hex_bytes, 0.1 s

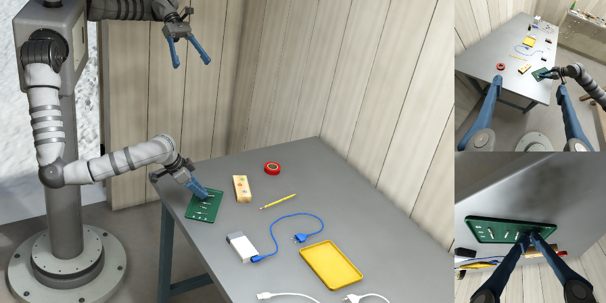R 38 1164 1446, 59 79 15, -24 0 97, 2. L -39 833 1777, 47 55 -69, -77 -11 -62, 124. Camera 1189, 6 56 83, 99 -11 0

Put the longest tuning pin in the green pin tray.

800800800800800800DC0800800800800800800000
